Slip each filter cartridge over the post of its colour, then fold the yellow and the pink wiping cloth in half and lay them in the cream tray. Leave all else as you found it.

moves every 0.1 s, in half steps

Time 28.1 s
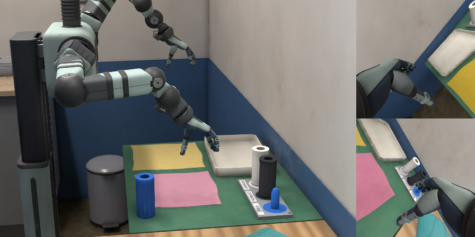C517 R512646634501600501592499539081t512489603i518589604m503590606r490590602e427593599 L501612774499600500401499488081t513510603i518411604m503411605r489410602e438529816

R395500472499494503500
R397498473498494501500e410554516
R397500473499494503500e404524517
R397500473501494502500e399498520
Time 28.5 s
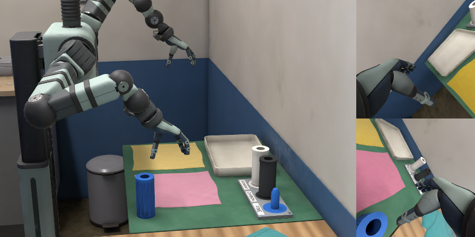C517 R490646628501600500590499543081t512489603i518589604m503590606r490590602e406605602 L501612774499600500401499488081t513510603i518411604m503411605r489410602e438529816

R403506474501496502500e396480524
R431526484e427478521
R466540492498498501500
R486532496
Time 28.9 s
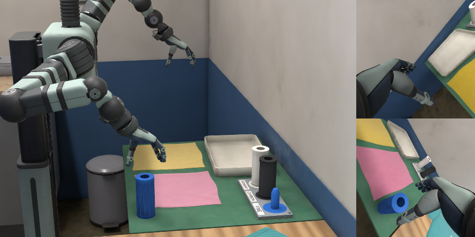C517 R475651624501600500589499545081t512489603i518589604m503590606r490590602e389603607 L500612774499600500401499488081t513510603i518411604m503411605r489410602e438529816

hold
hold
hold
R498516501t501502501i500496501m500498500r500497500
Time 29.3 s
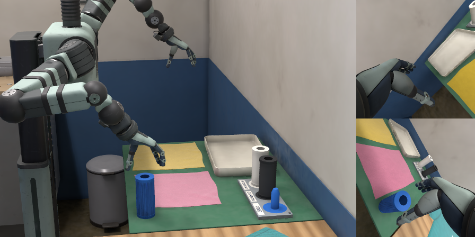C517 R474653624500600500589500545081t512489603i518589604m503590606r490590602e389603607 L501612774499600500401499488081t513510603i518411604m503411605r489410602e438529816

R499534503t500505501i500493501m500495499r500494500
R499544503i500493501m500495500r500494500
R498546501t500505501i500495500m500496500r500494500
R498546501i500496500m500495500r500494500
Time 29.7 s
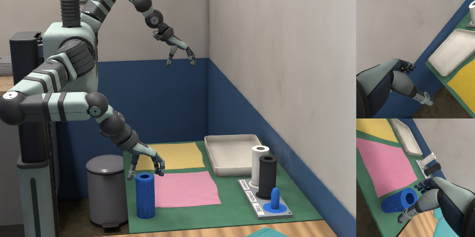C517 R475662624500600500589500545077t512494604i518581606m503585605r490583602e389605608 L501612774499600500401499488081t513510603i518411604m503411605r489410602e438529816

R497540502i500496500m500495500r500494500
R497522502i500495500m500495500r500494500
R498506501t500502500i500496500m500495500r500494500
Rt500502499i500496500m500495500r500494500
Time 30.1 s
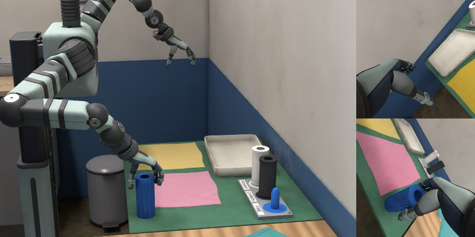C517 R475668624500600500589500545068t513497605i518575605m503579605r490575602e389606608 L501612774499600500401499488081t513510603i518411604m503411605r489410602e438529816

Rt500503500i500496500m500495500r500494500
Rt500503500i500495500m500495500r500495500
Rt500504500i500496500m500495500r500495500
Ri500495500m500495500r500495500
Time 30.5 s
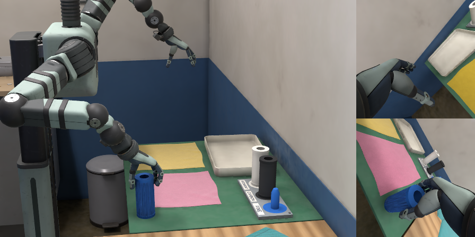C517 R475668624500600500589500545059t513501605i518571605m503573605r490569602e389606608 L501612774499600500401499488081t513510603i518411604m503411605r489410602e438529816

Rt500503500i500495500m500495500r500495500
Rt500503500i500495500m500495500r500495500
Rt500501500i500501500m500495500r500495500
Rt500499500i500501500m500495500r500496500
